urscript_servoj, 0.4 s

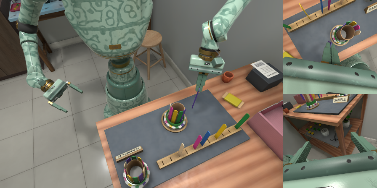R joints -22 41 -8 98 -70 50 -115, 324 -241 847, 50 80 -33, 83 -55 -6, 110. L joints 96 74 -111 120 -130 61 16, 446 320 999, 39 -14 -91, -38 -93 -1, 0. Torso joints 403. Base. Camera 803 70 1495, -59 4 -81, 12 99 -4
servoj([-0.3770, 0.7135, -0.1315, 1.7086, -1.2268, 0.8702, -2.0016]) # right
rq_move(0) # right
servoj([1.6826, 1.2872, -1.9441, 2.1014, -2.2708, 1.0612, 0.2800]) # left
rq_move(254) # left
set_torso([0.403])
set_base([0.000, 0.000, 0.0000])

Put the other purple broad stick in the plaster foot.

servoj([-0.3777, 0.7156, -0.1304, 1.7118, -1.2269, 0.8688, -1.9978]) # right
servoj([1.6739, 1.1679, -1.9408, 2.2009, -2.2502, 1.0755, 0.1650]) # left
set_torso([0.402])
set_base([0.000, 0.000, -0.0001])
